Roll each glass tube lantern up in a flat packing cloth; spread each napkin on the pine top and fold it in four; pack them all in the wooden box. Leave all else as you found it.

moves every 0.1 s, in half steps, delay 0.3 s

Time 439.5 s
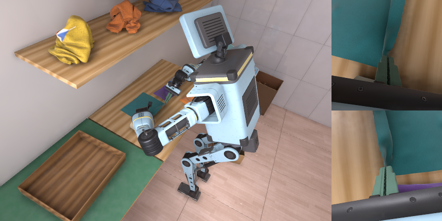C544 R527778559461585464415482550002e605740631 L496778512510583554583522449002e503706411

R510512495500500496500e504510493 L509510493490498501500
hold
hold
hold
hold
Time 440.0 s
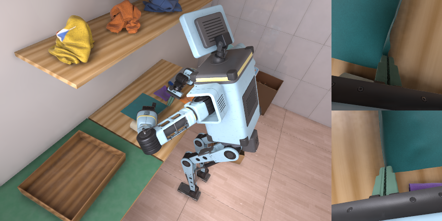C544 R532783556466587465415487551002e608747626 L500783509506591541584518449002e501708413

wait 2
R501502498499500497510 L503500499498500499506
R505502496500500496514 L504500498495500497516
R508500495501500494500 L508502495493500496500
R508500495501500491509 L510502495491500495511
R510500495501500491500 L513500494491498492500
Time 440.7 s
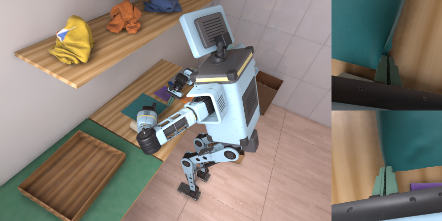C544 R533783556468588465415489551016e608747625 L501783509507592539585516449017e501709414

R510500495502500492500 L511500493490498494500
R511500493 L512500491493500496500
R512500491499500497500e509512489 L516500489
R517500491e516518484 L519500488
R517500491500500500503e515518486 L519500488
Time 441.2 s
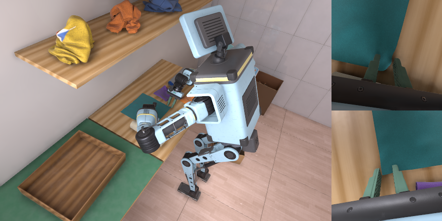C544 R535783555474590466414494551025e606747624 L504783508511594532586508449028e500709416

R515498490e510516487 L516498489
R511494493503502499504e505516484 L513494489497500501504
R505482496507502497500e491514476 L506482494493500503500
R497472498509500493503e475512471 L497472501490498505503
R487470502512500491500e454500475 L491468507486498508500
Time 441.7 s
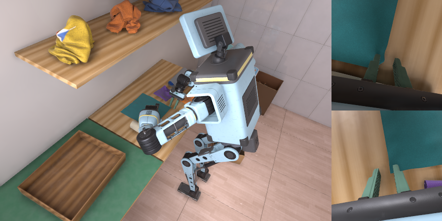C544 R539783552474591466414495551030e609751621 L508783504511594532585507449029e501708413

R482472503516500489503e442488479 L488472512483500509500e475494534
R476476504518500485500e435480480 L485476514483500509500e472494544
R474482505519500484500 L484480516481498508504
R473484507519502484500 L484482516479498508500
R473482507518502485504 L482482517480500509500
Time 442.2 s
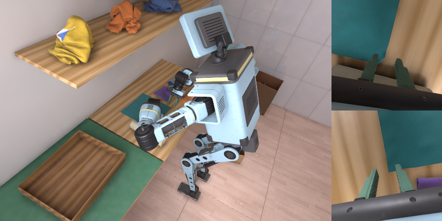C544 R536776552481595477414496551036e601752615 L507776506505598521585507448035e498707418

R478486505515500486500 L486486515484500507500
R485490502511500490500 L490490508488498504500
R492494502506500494500 L495494504
hold
hold
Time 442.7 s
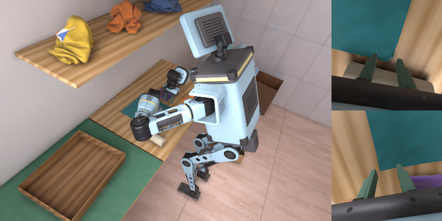C544 R530772554495600492414500551040e584746609 L503771509498600504586504448039e491707431

hold
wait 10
R501504498 L500506500
R502510497502500501500 L502512501498502499500
R503520495503500499500 L504520500
R502528492503502499500 L504526500
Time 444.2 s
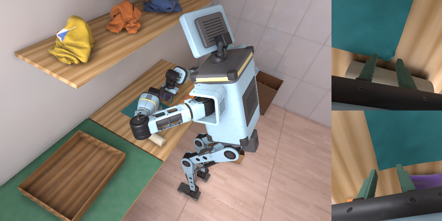C544 R529772554497600494414500551040e582745608 L502771510497600503586504449039e490707433

R503532490503502499500 L506530501
R503532490503502499497 L506530501498502499500
R503532490505500499500 L506530501
R502530492 L504530500
R502522492503502499500 L504522500501500498500
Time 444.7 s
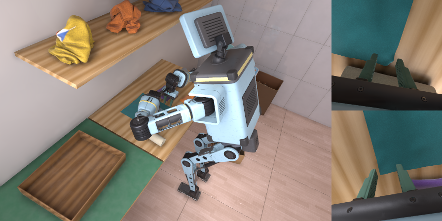C544 R530778552497600496415500552040e583746607 L504777510498600502585503448039e491710434

R503514495 L502514501
R501506498 L502506501
hold
hold
hold
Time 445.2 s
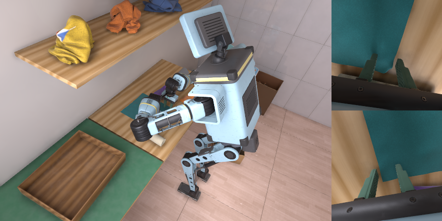C544 R531784550498600499415499553037e584748604 L504783510499600502585502447039e491713435

R500508500 L500510500
R500514500 L500516500
R500512500 L500512500
R500504500
hold
hold
